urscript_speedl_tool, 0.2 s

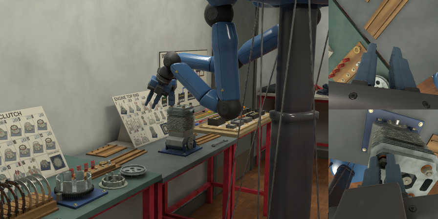R 36 316 2089, 0 100 0, 11 0 99, 12. L -62 283 1836, -43 85 30, 90 42 9, 22. Base. Camera 1349, 0 17 99, 100 0 0

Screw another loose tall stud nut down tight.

speedl(in_tool([0.000, 0.000, 0.000, -0.03, 0.01, 2.19]), a=5) # right
rq_move(254) # right
speedl(in_tool([0.000, 0.000, 0.000, 0.00, 0.00, 0.00]), a=5) # left
rq_move(195) # left
set_base([0.000, 0.000, 0.00])
